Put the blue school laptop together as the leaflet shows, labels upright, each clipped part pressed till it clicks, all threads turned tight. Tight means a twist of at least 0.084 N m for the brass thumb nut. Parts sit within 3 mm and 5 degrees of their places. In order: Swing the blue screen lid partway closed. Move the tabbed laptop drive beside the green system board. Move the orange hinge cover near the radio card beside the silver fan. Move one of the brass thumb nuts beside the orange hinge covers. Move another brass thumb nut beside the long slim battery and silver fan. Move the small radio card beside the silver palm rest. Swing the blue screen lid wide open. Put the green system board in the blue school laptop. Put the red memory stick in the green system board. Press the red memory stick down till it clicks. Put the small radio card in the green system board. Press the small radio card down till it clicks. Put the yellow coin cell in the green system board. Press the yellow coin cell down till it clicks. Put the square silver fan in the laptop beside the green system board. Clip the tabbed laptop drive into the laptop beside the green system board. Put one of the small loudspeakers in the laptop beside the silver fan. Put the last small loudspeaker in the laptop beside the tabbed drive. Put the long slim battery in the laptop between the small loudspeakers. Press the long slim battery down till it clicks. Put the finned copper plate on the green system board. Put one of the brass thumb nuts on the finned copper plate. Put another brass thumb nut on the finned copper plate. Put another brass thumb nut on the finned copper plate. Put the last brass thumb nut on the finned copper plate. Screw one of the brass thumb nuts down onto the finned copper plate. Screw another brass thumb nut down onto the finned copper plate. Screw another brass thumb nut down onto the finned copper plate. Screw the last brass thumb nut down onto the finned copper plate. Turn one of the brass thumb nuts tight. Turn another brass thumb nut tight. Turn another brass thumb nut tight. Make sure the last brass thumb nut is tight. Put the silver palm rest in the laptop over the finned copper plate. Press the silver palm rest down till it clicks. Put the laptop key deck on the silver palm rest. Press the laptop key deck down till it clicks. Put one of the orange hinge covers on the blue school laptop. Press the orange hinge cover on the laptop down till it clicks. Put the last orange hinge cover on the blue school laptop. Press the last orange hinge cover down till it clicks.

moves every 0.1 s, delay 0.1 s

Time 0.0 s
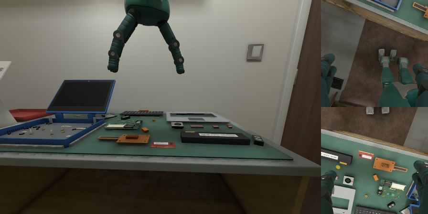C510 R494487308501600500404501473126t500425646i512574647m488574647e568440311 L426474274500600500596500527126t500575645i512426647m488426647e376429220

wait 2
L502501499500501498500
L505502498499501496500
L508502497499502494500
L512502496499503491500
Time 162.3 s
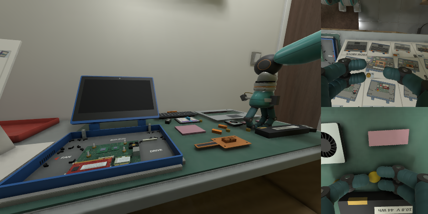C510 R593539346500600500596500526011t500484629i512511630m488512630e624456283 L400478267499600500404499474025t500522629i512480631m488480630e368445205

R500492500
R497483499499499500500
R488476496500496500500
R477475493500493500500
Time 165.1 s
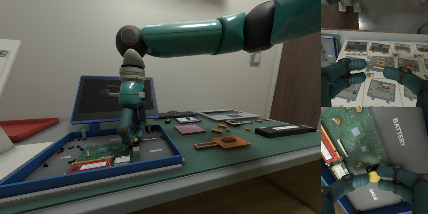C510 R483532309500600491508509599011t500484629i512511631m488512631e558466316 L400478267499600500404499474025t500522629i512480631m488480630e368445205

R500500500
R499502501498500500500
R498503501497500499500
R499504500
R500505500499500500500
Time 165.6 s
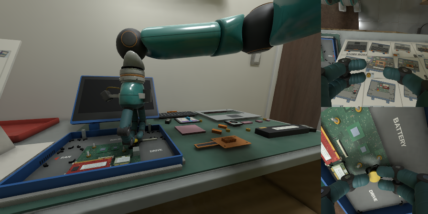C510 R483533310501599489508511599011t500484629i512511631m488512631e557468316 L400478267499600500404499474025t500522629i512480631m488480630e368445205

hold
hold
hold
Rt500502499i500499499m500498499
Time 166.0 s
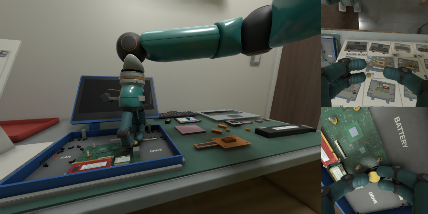C510 R483534309500599488508512599011t500483630i512511631m488512631e557468316 L400478267499600500404499474025t500522629i512480631m488480630e368445205

Rt500500499i500499500m500499500
Rt500498500i500502500m500502500
Rt500497500i500503500m500503500
Ri500505500m500504500
Rt500500501
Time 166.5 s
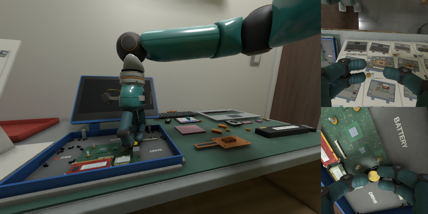C510 R483534309500599488508512599015t500481629i512513631m488514631e557468316 L400478267499600500404499474025t500522629i512480631m488480630e368445205

Rt500501500i500503500m500502500
hold
hold
hold
R500498501501500500500
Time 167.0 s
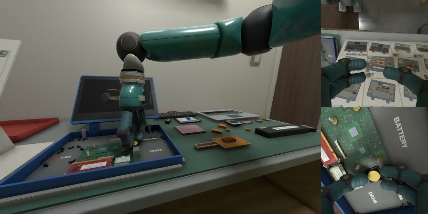C510 R483534310500599488508512599018t500482629i512516631m488516631e557468316 L400478267499600500404499474025t500522629i512480631m488480630e368445205

R500494503504500500500
R501493505506500500500
R502497507508500500500
R501500506507500500500
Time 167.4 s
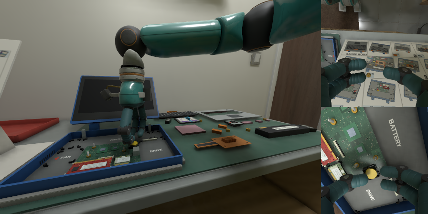C510 R483532312500600496508504600018t500482629i512517631m488516631e558466316 L400478267499600500404499474025t500522629i512480631m488480630e368445205

hold
R500500501
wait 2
R500503500
R501506501
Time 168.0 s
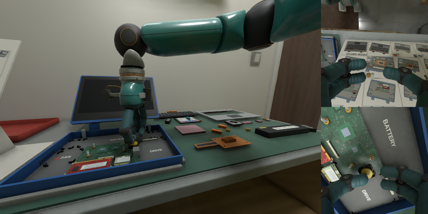C510 R483532313500600499508501600018t500482629i512517631m488516631e558465316 L400478267499600500404499474025t500522629i512480631m488480630e368445205

R501507501
R500507500
R500507500
R500509500
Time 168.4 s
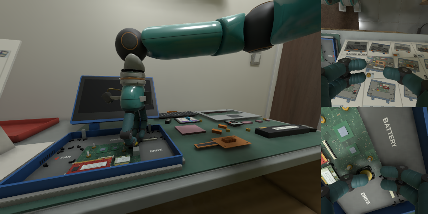C510 R483535313500600499508501600017t500483628i512517631m488516631e558467316 L400478267499600500404499474025t500522629i512480631m488480630e368445205

R500510501
R501510501t500499504
R501509502t500498505
Rt500498506
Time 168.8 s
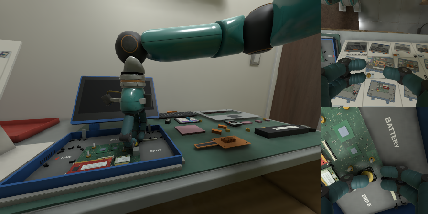C510 R483536312499600499508501600016t500484626i512517631m488516631e558468317 L400478267499600500404499474025t500522629i512480631m488480630e368445206

R501505503501500499500t500497507
R501501502
R501496502t500497507
R501492501t500497505
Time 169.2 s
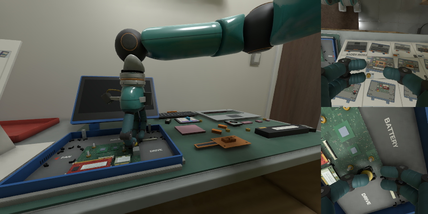C510 R483534313500600499508501600017t500483631i512517631m488516631e558467316 L400478267499600500404499474025t500522629i512480631m488480630e368445205

R500489500t500497503
R499487500t500500499
R500490500t500501497
R500494500t500502496e501492499
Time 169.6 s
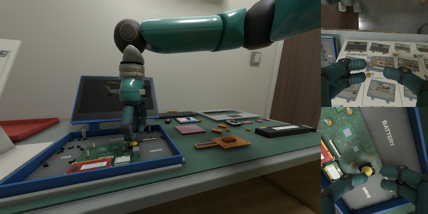C510 R484529313500600500508500600018t500481632i512517631m488516631e558464316 L400478267499600500404499474025t500522629i512480631m488480630e368445205

Re500496500
hold
hold
hold
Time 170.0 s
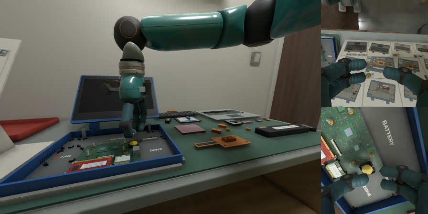C510 R483528313500600500508500600017t500483629i512517631m488516631e558463316 L400478267499600500403499474025t500522629i512480631m488480630e368445205

R500494500
R500488500
R500481500
R500478500
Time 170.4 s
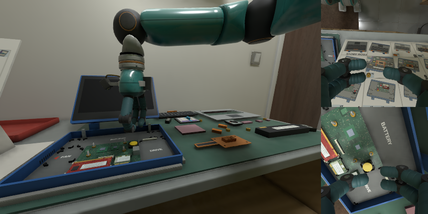C510 R484523313500600500508500600017t500483629i512517631m488516631e558461316 L400478267499600500404499474025t500522629i512480631m488480630e368445205

R500481500
R500487500
R500493500
hold
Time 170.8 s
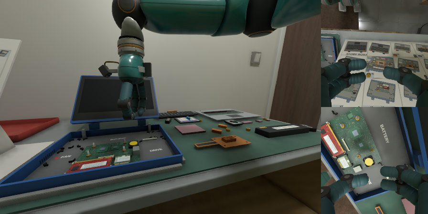C510 R484517313500600500508500600017t500483629i512517631m488516631e558458316 L400478267499600500404499474025t500522629i512480631m488480630e368445205

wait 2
Rt500498502i500502502m500502502
Rt500486511i500514511m500514511
Rt500467518i500535518m500535518
Rt500453514i500544514m500545514
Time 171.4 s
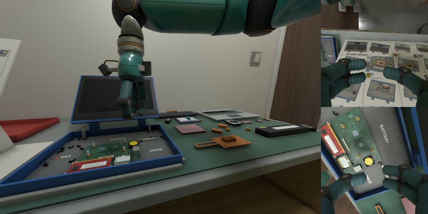C510 R484517313500600500508500600033t500475637i512524638m488524638e558457316 L400478267499600500404499474025t500522629i512480631m488480630e368445205

Rt500458505i500539505m500539505
Rt500474498
Rt500488497i500514497m500513497
Ri500507498m500507498
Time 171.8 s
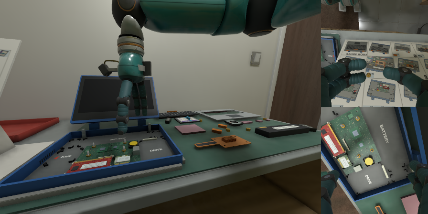C510 R484517313500600500508500600126t500427646i512570647m488570648e558457316 L400478267499600500404499474025t500522629i512480631m488480630e368445205

Ri500504499
Rt500499500
R501500500t500504500i500496500m500496500
R508500500t500513500i500487500m500488500
